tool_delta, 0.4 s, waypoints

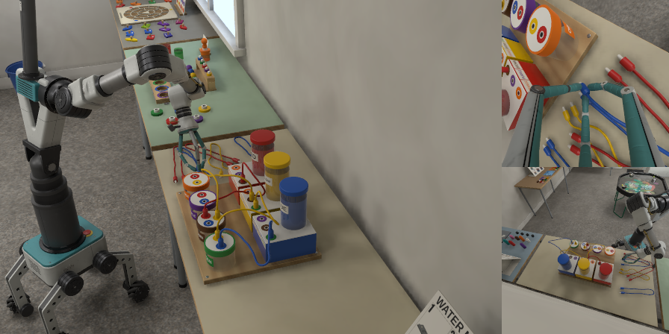R -239 1173 1837, 23 81 -54, -32 58 75, 13, tips 0 -15 197, 10 6 197, -11 6 198. Base. Camera 1224, -2 54 84, 100 3 0

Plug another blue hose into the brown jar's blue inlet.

R483423410485492505499t500519493i474487487m527485487 B500500500
